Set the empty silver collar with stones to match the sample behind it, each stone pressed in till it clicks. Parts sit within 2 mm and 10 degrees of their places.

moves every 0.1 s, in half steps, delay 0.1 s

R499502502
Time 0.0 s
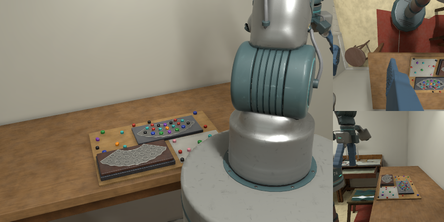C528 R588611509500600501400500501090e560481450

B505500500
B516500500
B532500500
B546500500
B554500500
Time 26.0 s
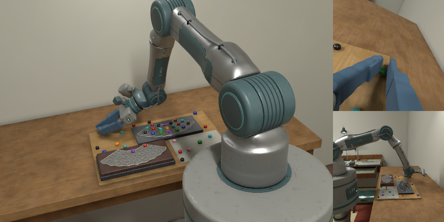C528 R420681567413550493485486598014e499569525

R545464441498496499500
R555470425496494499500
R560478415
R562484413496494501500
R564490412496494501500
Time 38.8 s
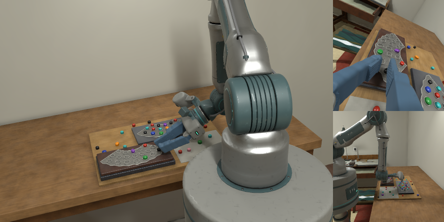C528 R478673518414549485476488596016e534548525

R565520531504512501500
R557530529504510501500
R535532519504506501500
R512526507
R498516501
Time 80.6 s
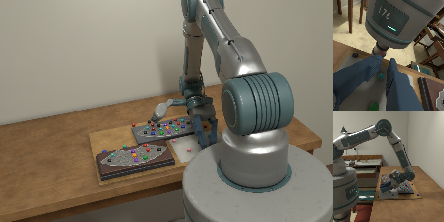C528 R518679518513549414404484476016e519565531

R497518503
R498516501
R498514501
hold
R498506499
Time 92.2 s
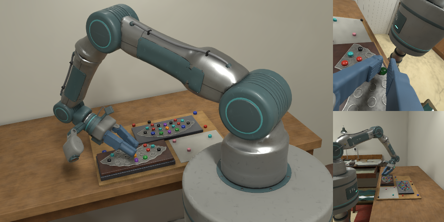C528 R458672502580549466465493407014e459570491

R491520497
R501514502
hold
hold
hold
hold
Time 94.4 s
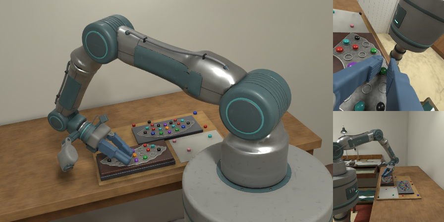C528 R457676501580550466465492407014e457574491

R501504502500500500504
hold
hold
R499500502
R499490502
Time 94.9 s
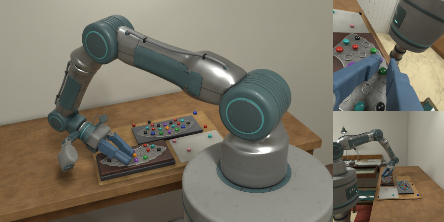C528 R457676501580550466465492407018e457574491

R498482507
R494482516
R494492521
R494504516
R498514507
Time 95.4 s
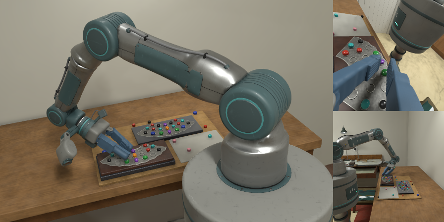C528 R456673504580550466465492407018e458573492

R501520502
R501520502
hold
hold
R501494502
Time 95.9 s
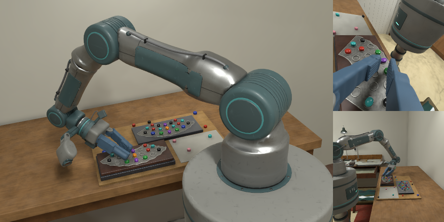C528 R455674505580549465465492407018e458575492

R500474508501496502500
R497464545499480502500
R494476585495462504500
R490502614490448503500
R492524619490444501500
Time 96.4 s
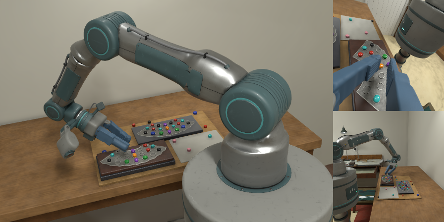C528 R455669516584550478481489402018e458574492

R490542607491448498500
R493548588493458498500
R496544551498474499500
R500532521
R499518504
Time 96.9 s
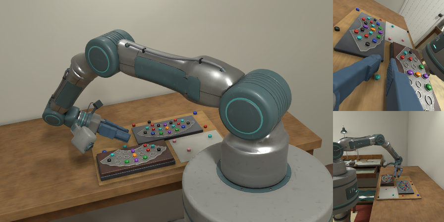C528 R453677536587549503514483402018e457585494

hold
hold
hold
R498510499
R496518499
R496522499500498500500
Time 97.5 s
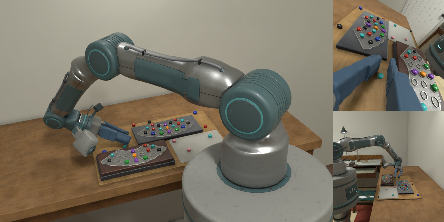C528 R453679537587549505515484402018e456587494

R496520501
R498518501
R500514500
R500508500
R500506500
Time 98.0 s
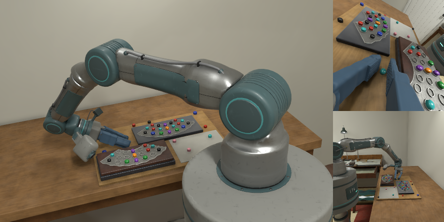C528 R452683537587549506516484403018e456591494

hold
hold
R500506500498500501489
hold
hold
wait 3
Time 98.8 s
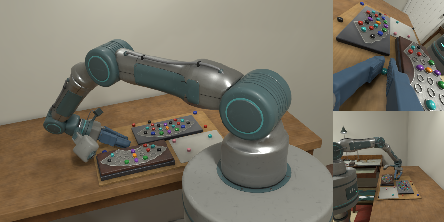C528 R452683537587549506516484403011e456591494

R500496500500500500496
R501482498
R503464491500496500500
R505452475500486500500
R506452458502478501500
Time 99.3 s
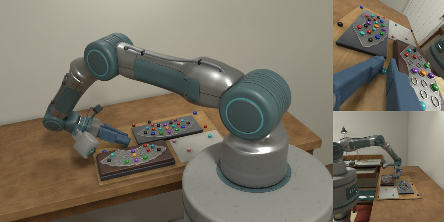C528 R453679535587549508518484403011e456587493

R509460445504472501500
R513474438504468501500
R514486435502466501500
R512496436502468501500
R511506440502470501500
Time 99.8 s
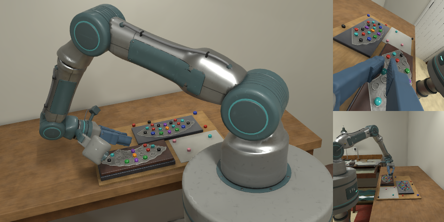C528 R456671519579550535546488412011e454562475

R508514456502476501500
R504520478500488500500
R501520496
hold
hold
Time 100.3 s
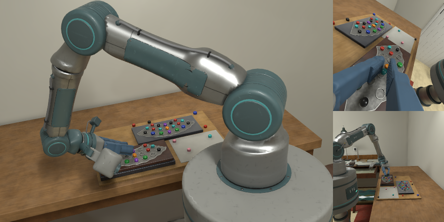C528 R457674513575549544555489417011e452561470

hold
R498506501
R498510501
R498514501
R499514502
R499512502
